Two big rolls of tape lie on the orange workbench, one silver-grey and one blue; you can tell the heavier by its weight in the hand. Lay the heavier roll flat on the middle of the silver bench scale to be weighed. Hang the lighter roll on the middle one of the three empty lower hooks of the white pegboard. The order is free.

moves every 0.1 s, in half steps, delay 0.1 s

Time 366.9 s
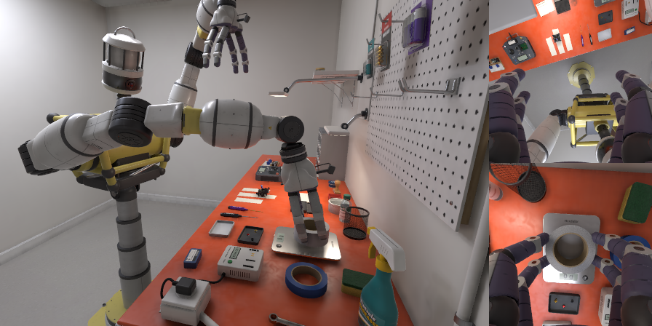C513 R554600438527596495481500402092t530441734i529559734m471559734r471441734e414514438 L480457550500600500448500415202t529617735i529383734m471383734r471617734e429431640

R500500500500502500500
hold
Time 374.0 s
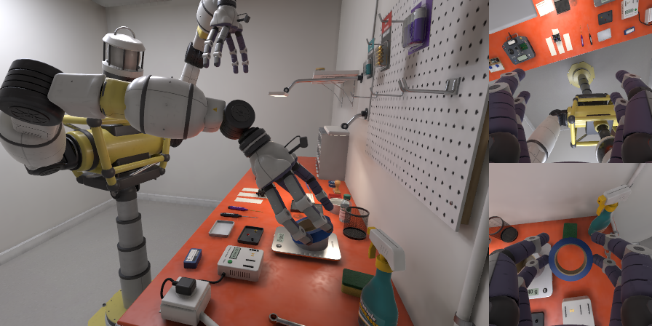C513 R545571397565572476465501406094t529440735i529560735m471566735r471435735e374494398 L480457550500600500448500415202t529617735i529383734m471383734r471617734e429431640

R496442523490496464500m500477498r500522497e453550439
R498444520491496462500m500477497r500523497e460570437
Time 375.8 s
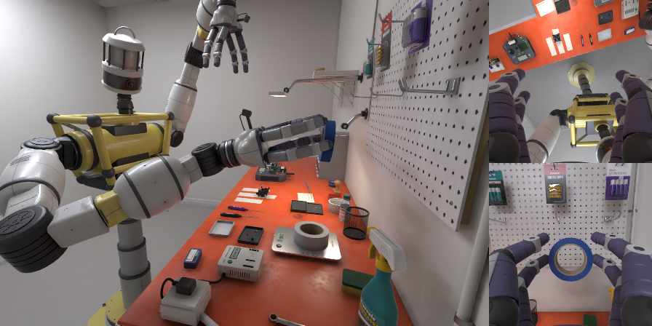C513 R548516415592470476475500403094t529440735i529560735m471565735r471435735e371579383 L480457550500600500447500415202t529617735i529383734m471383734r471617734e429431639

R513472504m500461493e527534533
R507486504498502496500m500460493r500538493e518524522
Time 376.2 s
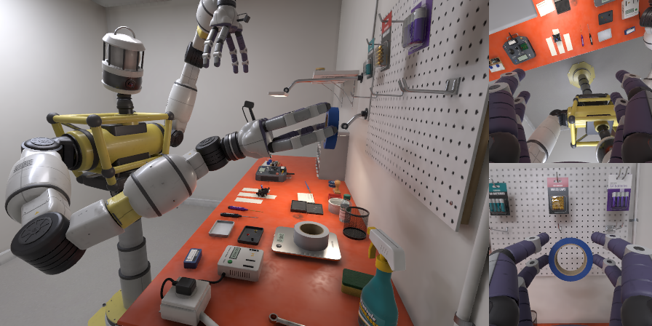C513 R550509416591466476474500403094t529440735i529560735m471565735r471435735e376585389 L480457550500600500447500415202t529617735i529383734m471383734r471617734e429431640

Rm500458492r500541492
Rm500457492
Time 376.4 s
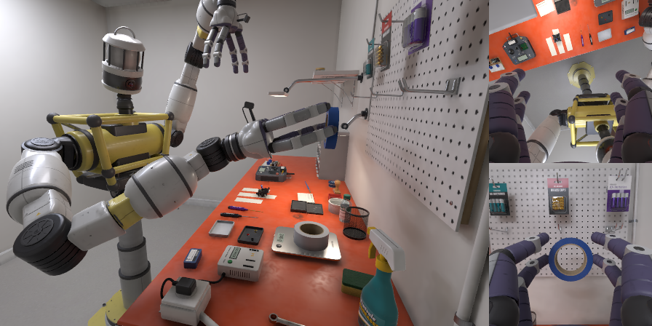C513 R550509416591466476474500403094t529440735i529560735m471565735r471435735e377586389 L480457550500600500448500415202t529617735i529383734m471383734r471617734e429431640

Rr500542491
Rm500456491r500543491
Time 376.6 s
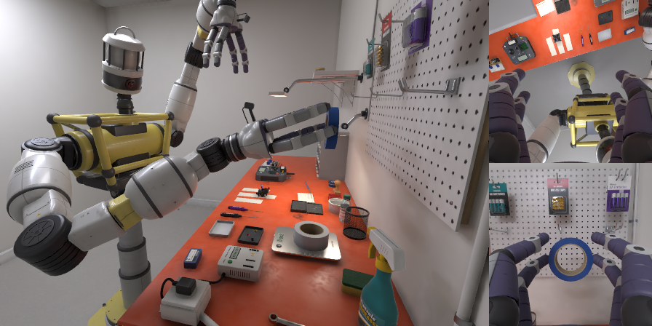C513 R550509416591465476474500403094t529440735i529560735m471565735r471435735e377587390 L480457550500600500448500415202t529617735i529383734m471383734r471617734e429431640

R503498500m500455491r500544491
R503492503m500454491e507504507
R506486505m500453490r500545490e512508514
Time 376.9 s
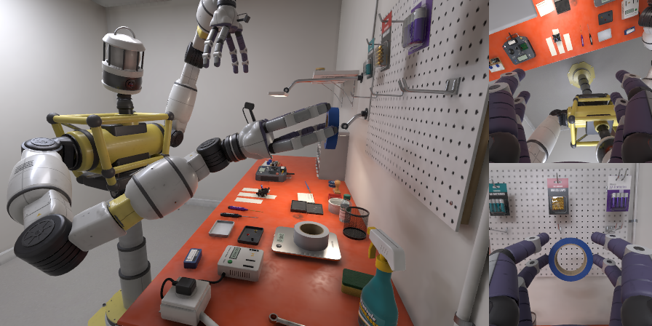C513 R550509416591465476474500403094t529440735i529560735m471565735r471435735e377587390 L480457550500600500448500415202t529617735i529383734m471383734r471617734e429431640

R512476511r500546490e522510523
R518462516500500500500m500452490r500547490e534510534
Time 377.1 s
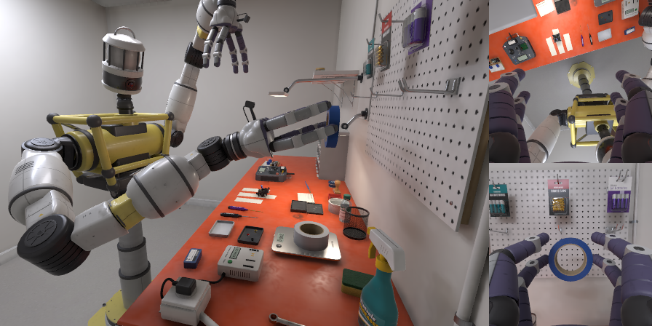C513 R551508417591466476474500403094t529440735i529560735m471565735r471435735e378587391 L480458550500600500447500415202t529617735i529383734m471383734r471617734e429431640

R524448524m500451489r500548489e549510547
R530438527e558502555
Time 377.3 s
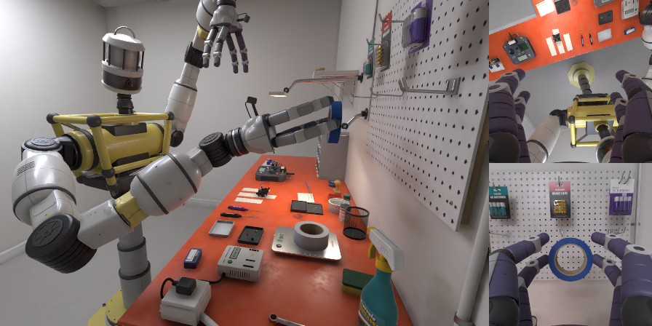C513 R553504418591466476474500403094t529440735i529560735m471565735r471435735e381588394 L479457550500600500447500415202t529617735i529383734m471383734r471617734e429431640

R535436527m500450489r500549489e556486551
R535442524m500449488r500550488
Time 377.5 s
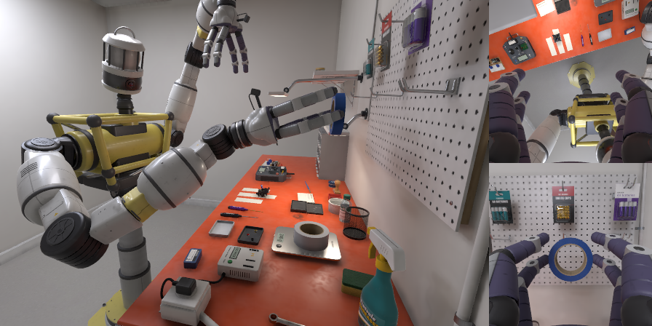C513 R556498421591466476475500403094t529440735i529560735m471565735r471435735e387588399 L479457550500600500447500415202t529617735i529383734m471383734r471617734e429431639

R533456517r500551488
R533472508m500448488
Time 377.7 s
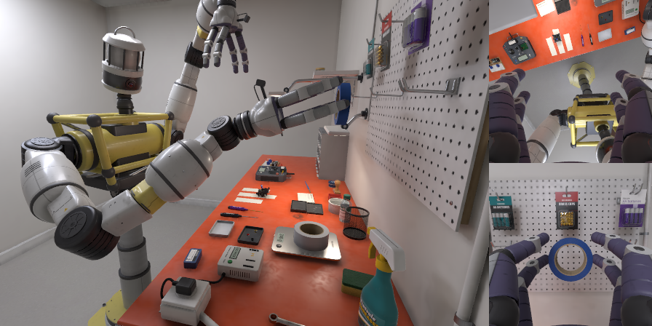C513 R559492423591466476474500403094t529440735i529560735m471565735r471435735e392585403 L480457550500600500447500415202t529617735i529383734m471383734r471617734e429431640

R538486497r500552488
R543496491m500447487e527494530
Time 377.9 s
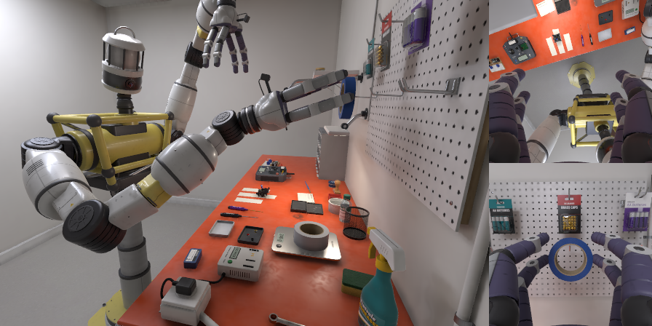C513 R563489424591466476474500403095t529440735i529560735m471565735r471435735e395582406 L480457550500600500447500415202t529617735i529383734m471383734r471617734e429431640

R549502488r500553487e529506540
R552504487e530502541
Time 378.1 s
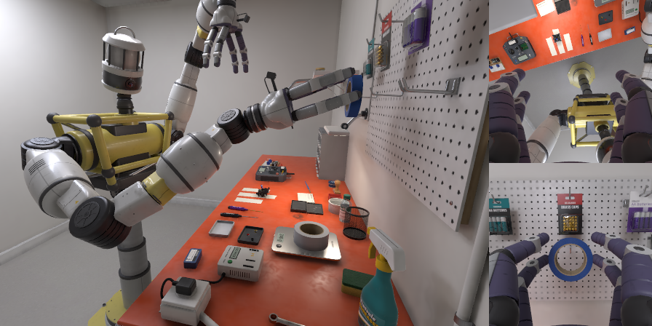C513 R567488423591466476474500403094t529440735i529560735m471565735r471435735e398581409 L480457550500600500447500415202t529617735i529383734m471383734r471617734e429431640

R553504486
R550502486500500500500
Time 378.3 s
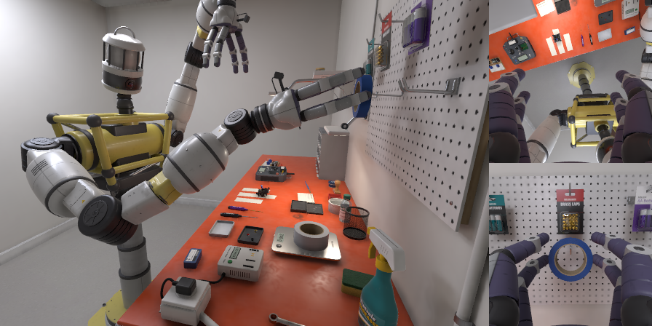C513 R573489422591466476475500403095t529440735i529560735m471565735r471435735e401581413 L480457550500600500447500415202t529617735i529383734m471383734r471617734e429431640

R543508488
R532514491
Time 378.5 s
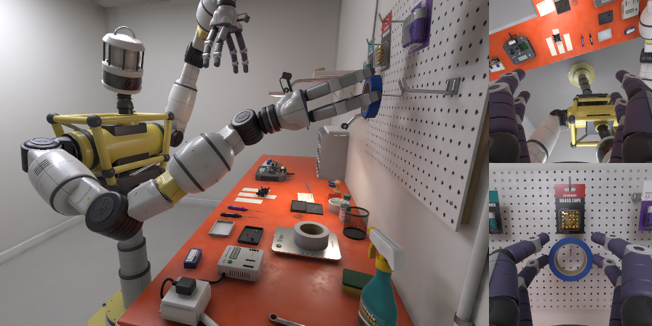C513 R578489421591466476475500403095t529440735i529560735m471565735r471435735e404579416 L479457550500600500447500415202t529617735i529383734m471383734r471617734e429431639

R521528495
R511536497
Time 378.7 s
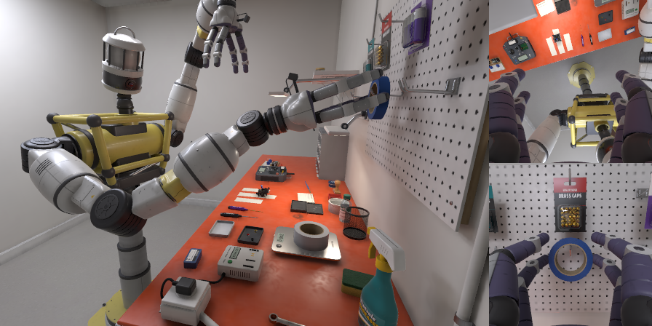C513 R582490420591466476475500403094t529440735i529560735m471565735r471435735e406579419 L480457550500600500447500415202t529617735i529383734m471383734r471617734e429431640

R506536497
R501522499t500493500i500508500m500453490r500547490
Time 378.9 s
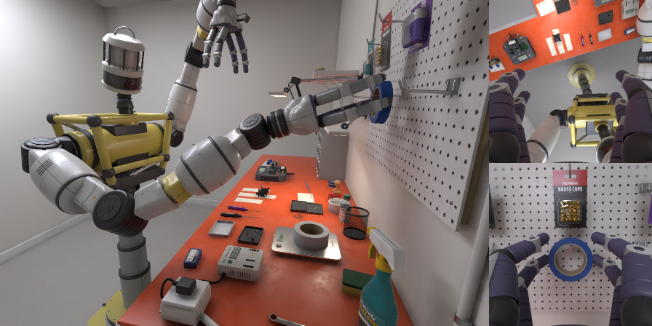C513 R583493419591466476475500403095t529440735i529560735m471565735r471435735e406581420 L480457550500600500447500415202t529617735i529383734m471383734r471617734e429431640

R501510501t500481500i500520500m500466494r500535494
Rt500470500i500530500m500480500r500520500
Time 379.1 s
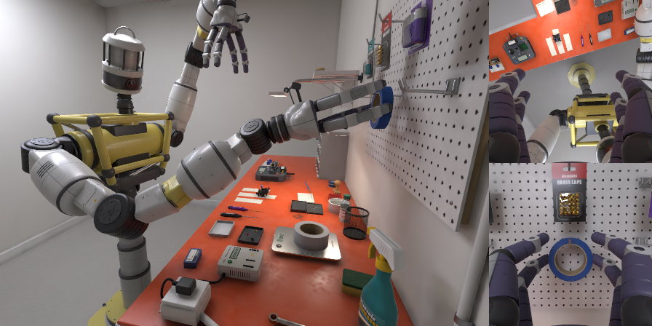C513 R583496419591466476475500403098t529438735i529561735m471565735r471435735e406583421 L480458550500600500447500415202t529617735i529383734m471383734r471617734e429431640

Ri500527500m500488502r500512502
Rt500485500m500495503r500506503
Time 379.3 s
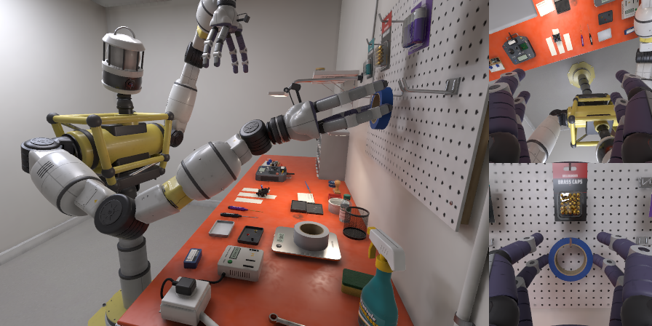C513 R584496419591466476475500403134t529420735i529579735m471565735r471435735e406584421 L479457550500600500448500415202t529617735i529383734m471383734r471617734e429431640

R499504499t500494500m500501502r500501502
Rm500507501r500495501
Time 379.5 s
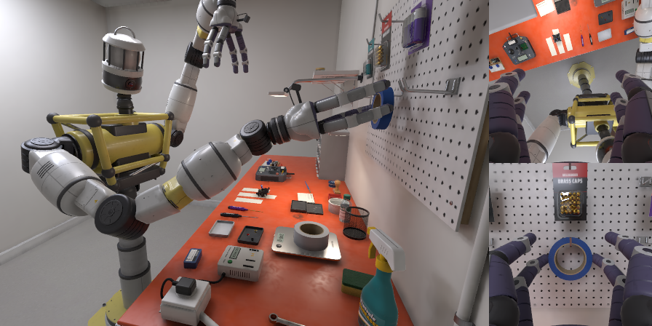C513 R584497419591466476475500403160t529408735i529593735m471565737r471433737e406584421 L480457550500600500448500415202t529617735i529383734m471383734r471617734e429431640

Rm500512500r500490500
Rm500517499r500485499
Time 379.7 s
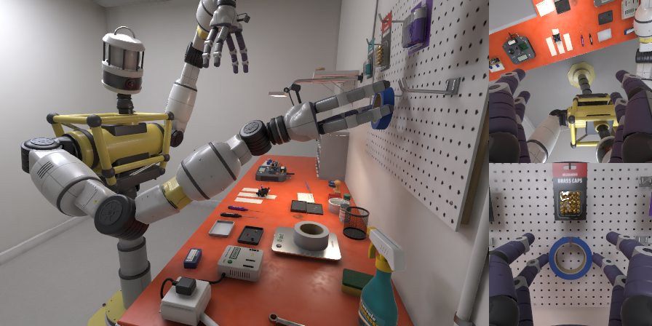C513 R583497419591466476474500403164t529405735i529595735m471568738r471432738e406584421 L479457550500600500447500415202t529617735i529383734m471383734r471617734e429431640

Rm500520497r500479497
Rm500517497r500482497
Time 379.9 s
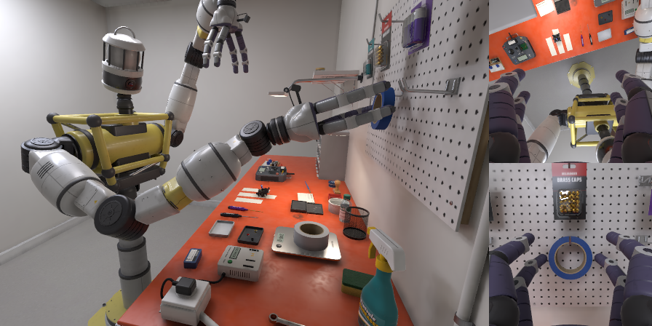C513 R583497419591466476474500403164t529405735i529595735m471578738r471423738e406584421 L480457550500600500447500415202t529617735i529383734m471383734r471617734e429431640

R501498501t500499500
R501498501m500505499r500495499
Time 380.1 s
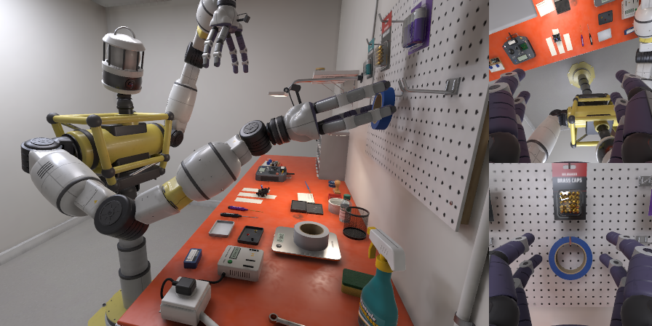C513 R583497419591466476474500403164t529405735i529595735m471590736r471410736e406584421 L479457550500600500447500415202t529617735i529383734m471383734r471617734e429431640

Rr500498499
hold
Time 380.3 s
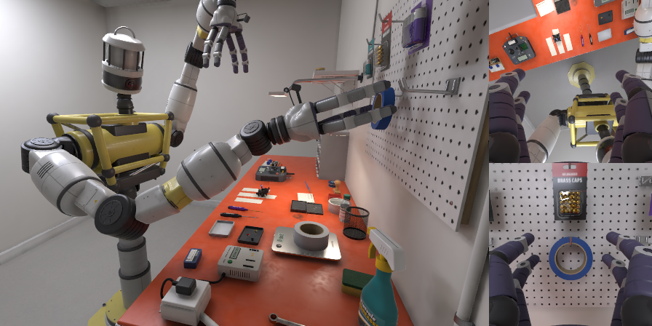C513 R584497419591466476475500403165t529404735i529595735m471594735r471406735e406584421 L480457550500600500447500415202t529617735i529383734m471383734r471617734e429431640

hold
hold
R493500502
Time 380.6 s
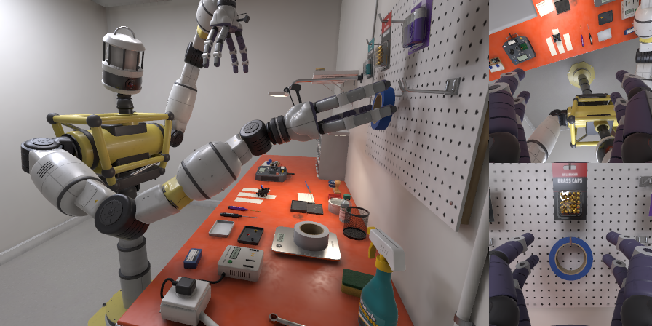C513 R584497419591466476474500403165t529404735i529595735m471594735r471405734e406584421 L480457550500600500447500415202t529617735i529383734m471383734r471617734e429431640

R486500504
R475500507
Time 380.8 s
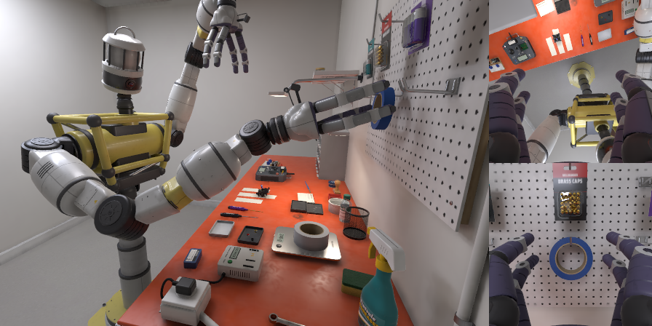C513 R583497420591466476474500403165t529404735i529595735m471594735r471405734e406584421 L480457550500600500448500415202t529617735i529383734m471383734r471617734e429431640

R465498509
R451500512
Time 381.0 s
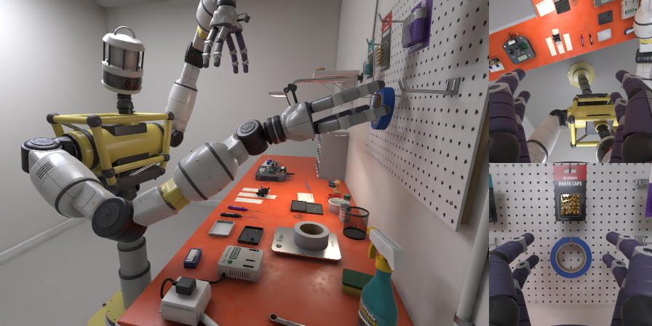C513 R580497420591466476474500403165t529404735i529595735m471594735r471405734e405585420 L480457550500600500447500415202t529617735i529383734m471383734r471617734e429431640

R438500514e469528469
R426500519e463530464
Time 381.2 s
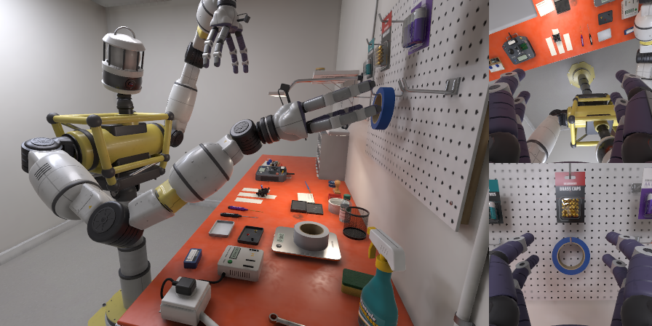C513 R574497422591466476474500403165t529404735i529595735m471595735r471405734e402588418 L480457550500600500448500415202t529617735i529383734m471383734r471617734e429431640

R419498521e460530464
R423500522e462528468
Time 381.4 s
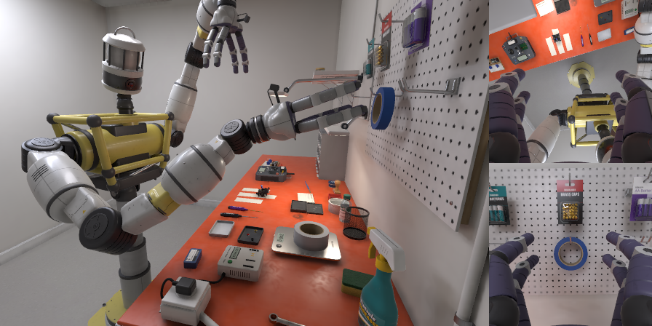C513 R566497424591466476474500403165t529404735i529595735m471595735r471405734e399591414 L480458550500600500448500415202t529617735i529383734m471383734r471617734e429431640

R433498518e467524473
R447500514e473520479
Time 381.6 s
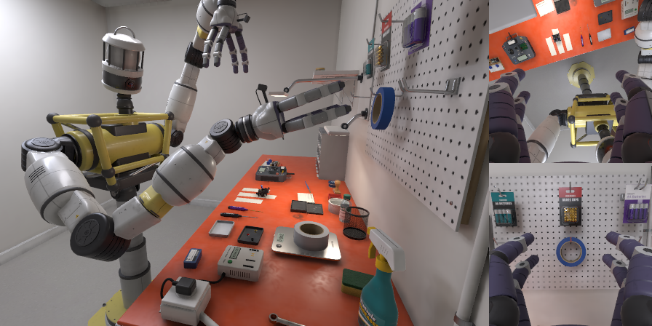C513 R558497426591466476474500403165t529404735i529595735m471595735r471405734e395594411 L479457550500600500448500415202t529617735i529383734m471383734r471617734e429431640

R458500511e479514484
R469498507e485510489
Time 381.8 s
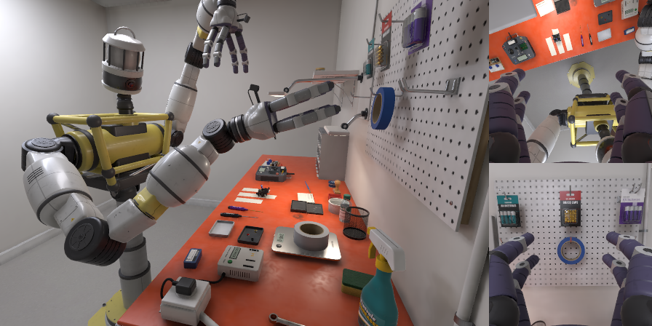C513 R553497428591466476475500403165t529404735i529595735m471595735r471405734e392596408 L480458550500600500448500415202t529617735i529383734m471383734r471617734e429431640

R482498505e491506495
R493502502e496504499
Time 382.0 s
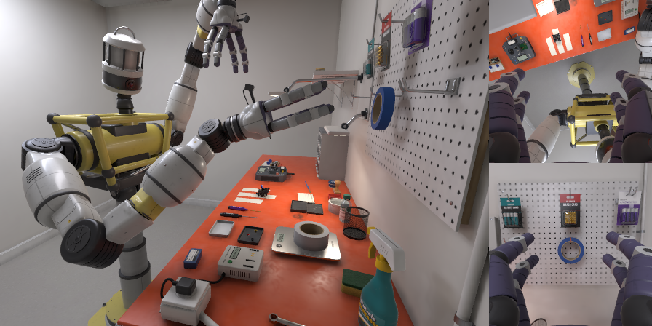C513 R550496428591466476475500403165t529404735i529595735m471595735r471405734e390597407 L479457550500600500448500415202t529617735i529383734m471383734r471617734e429431640

Re499504501
hold
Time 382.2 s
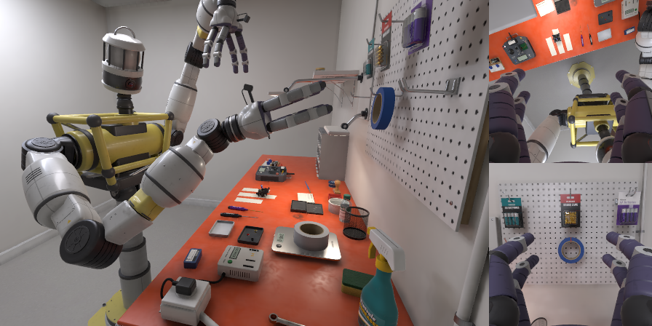C513 R550497428591466476475500403165t529404735i529595735m471595735r471405734e390597407 L480457550500600500448500415202t529617735i529383734m471383734r471617734e429431640

hold
hold
hold
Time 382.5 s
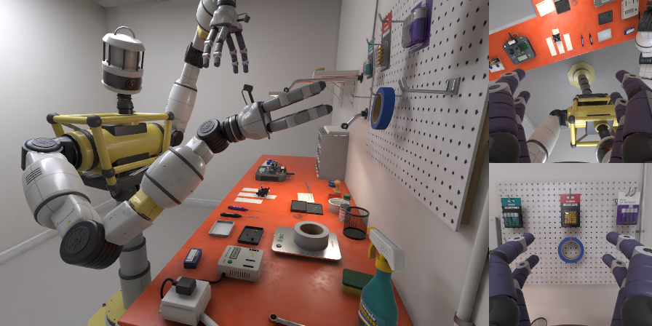C513 R550497428591466476475500403165t529404735i529595735m471595735r471405734e390598407 L479457550500600500447500415202t529617735i529383734m471383734r471617734e429431640

hold
R501502499
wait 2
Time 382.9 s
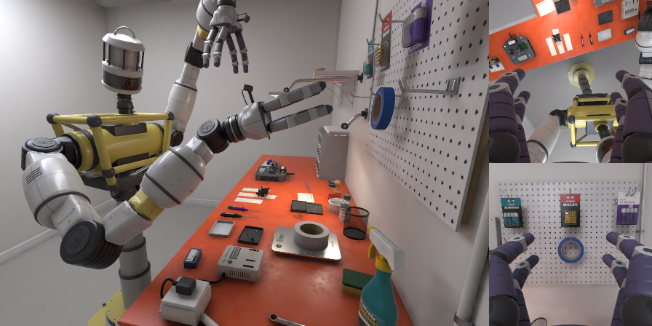C513 R550497428591466476474500403165t529404735i529595735m471595735r471405734e390598407 L480457550500600500447500415202t529617735i529383734m471383734r471617734e429431640

hold
hold
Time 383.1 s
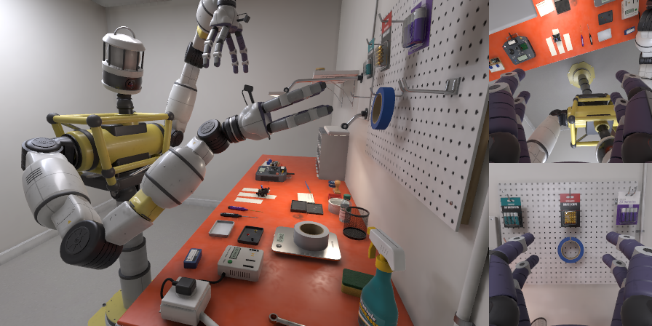C513 R550497428591466476474500403165t529404735i529595735m471595735r471405734e390598407 L480457550500600500447500415202t529617735i529383734m471383734r471617734e429431640

hold
hold
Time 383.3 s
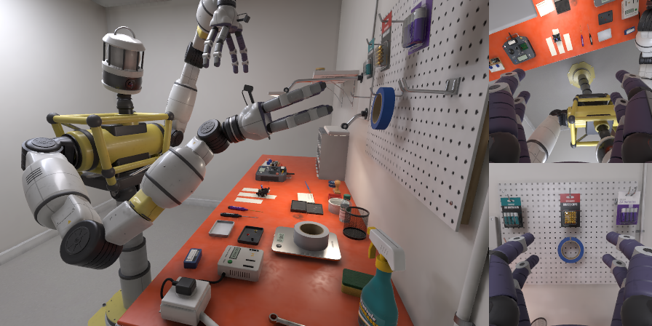C513 R550497428591466476475500403165t529404735i529595735m471595735r471405734e390598407 L480457550500600500447500415202t529617735i529383734m471383734r471617734e429431640

hold
hold
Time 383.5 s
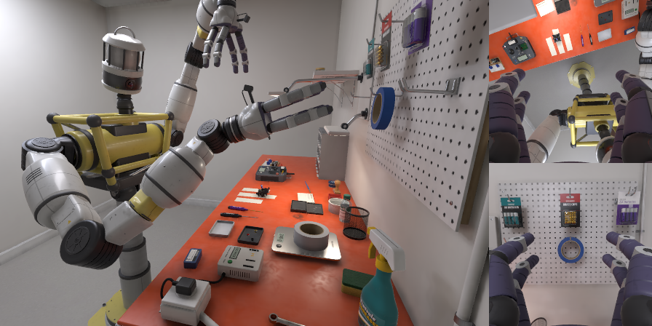C513 R550497428591466476475500403165t529404735i529595735m471595735r471405734e390598407 L480457550500600500447500415202t529617735i529383734m471383734r471617734e429431640

hold
hold
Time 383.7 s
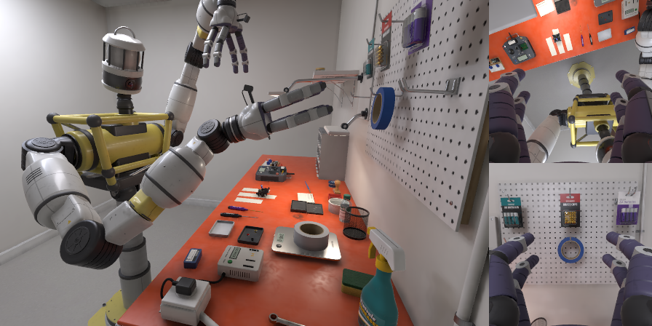C513 R550497428591466476475500403165t529404735i529595735m471595735r471405734e390598407 L480457550500600500447500415202t529617735i529383734m471383734r471617734e429431640

done
